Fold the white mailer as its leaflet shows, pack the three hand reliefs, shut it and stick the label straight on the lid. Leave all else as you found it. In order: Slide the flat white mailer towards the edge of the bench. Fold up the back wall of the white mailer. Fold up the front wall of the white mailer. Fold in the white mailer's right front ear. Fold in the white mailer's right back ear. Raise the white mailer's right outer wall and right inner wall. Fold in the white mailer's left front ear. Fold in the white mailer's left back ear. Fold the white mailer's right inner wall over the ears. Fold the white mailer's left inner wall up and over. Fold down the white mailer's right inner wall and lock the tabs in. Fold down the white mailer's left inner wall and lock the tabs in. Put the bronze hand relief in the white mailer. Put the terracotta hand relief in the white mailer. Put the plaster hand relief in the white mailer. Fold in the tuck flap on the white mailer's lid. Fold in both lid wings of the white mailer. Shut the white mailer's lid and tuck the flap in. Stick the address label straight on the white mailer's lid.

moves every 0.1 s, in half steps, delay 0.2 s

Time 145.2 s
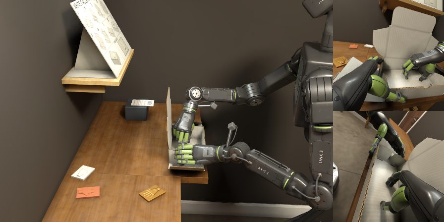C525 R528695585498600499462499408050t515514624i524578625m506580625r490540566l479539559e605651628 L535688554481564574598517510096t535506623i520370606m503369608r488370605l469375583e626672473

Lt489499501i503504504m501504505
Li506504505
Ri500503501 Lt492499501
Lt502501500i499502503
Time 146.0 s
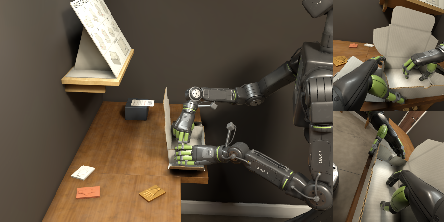C525 R527695585498600499462498408050t515514624i524578626m506580625r490540566l479539559e606651628 L535689554482564574598515510096t532507624i529369608m504373613r488370605l469375583e626672473

Rt504503500
Ri500504500
hold
hold
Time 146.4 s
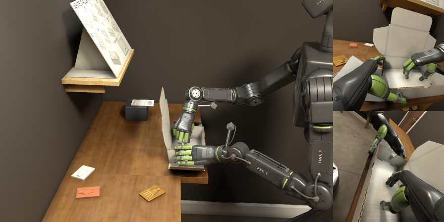C525 R527695586498600499462499408050t515515624i524579625m506580625r490540566l479539559e606651628 L535689554483564574598515510096t534509623i530366606m504373613r488370605l469375583e626672473

Ri500504501 L496512499
Rt504502501 L496516499
L498518498
Ri500505500 L498520500
hold
L498516498
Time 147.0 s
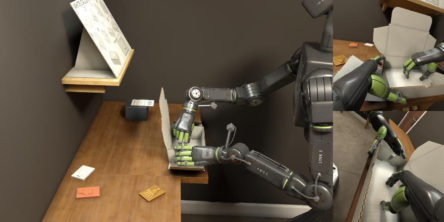C525 R527695586498600499462498408050t515515624i524579626m506580625r490540566l479539559e606651628 L535690554482564575598516510096t534509623i532365604m504373613r488370605l469375583e626672473

Li495504504
Ri500502500 Lt499499500i497504504
Lt495498501i498505504
Ri500501500 L493508497t493498502i499505505
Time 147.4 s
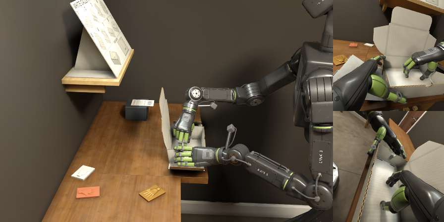C525 R527695585498600500462499408051t515514625i524581625m506580625r490540566l479539559e605651628 L535690554482564575598516510096t534508623i534364604m504373613r488370605l469375583e627672473

Rt503502500 L489502496500500492500t495499501i499504504
L487498495500498492500t500499500i499502502
Ri500500501 L487496495
R506526501498500498500
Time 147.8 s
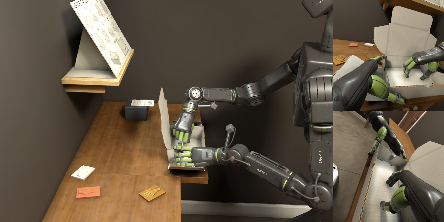C525 R527695585498600500462499408052t515514624i524581625m506580625r490540566l479539559e605651628 L534690554482564575598515510096t528508624i538366605m504373613r488370605l469375583e625672473

Li500502502
R506526501 Lt500498501i501503503
Ri501500500 Li502504503
Rt503503501 Li502503503
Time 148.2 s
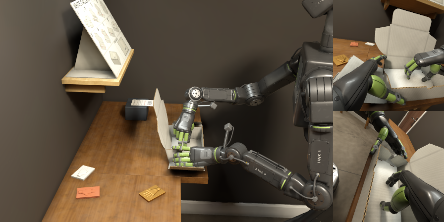C525 R527695585498600499462498408052t515514624i524580626m506580625r490540566l479539559e606651628 L533689553483565574598513511096t530509623i539366605m504373613r488370605l469375583e625672473

Lt501498500i502503503
Ri500499499 Lt500498500i499504504
Lt496499501i492510509m500504503r500502502l500501501
Rt502504500 Lt494501501i485517513m500510507r500508508l501504505
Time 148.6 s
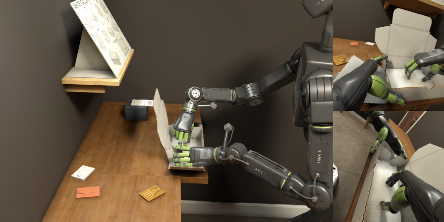C525 R527695585499600499462499408052t516514625i524580626m506580625r490540566l479539559e605651628 L533690553483565574599513511096t530509623i543368607m504373613r488370605l469375583e624672473

Lt489502501i483520514m500516511r500512511l501508509
Lt492502500i486516510m500512508r500520514l502516515
Rm500499500 Li489513507m500511506l501513512
Ri499500501 Lt495500500i489513506
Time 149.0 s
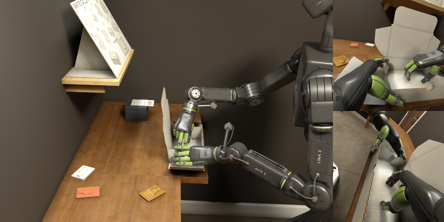C525 R527695585499600500462500408051t515514625i524580625m506580625r490540566l479539559e605651628 L533688553482564575598515511096t521512623i535381618m504385622r488379614l470381590e624672473

L496514499i488513506r500504502l500504503
Lt496500500i487512505l501504503
Li488512504
L497514497i487510503
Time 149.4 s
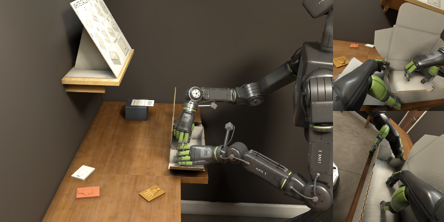C525 R528695585499600499462499408050t515514624i524579625m506579625r490540566l479539559e605651628 L533688553482564575598516511096t515513623i531391623m503394625r488392622l471393600e624672473

L497510495i487510503
Lt500498501i487510503
Rt504503500 L497514497i487510503m503499500
Lt501498501i486509502
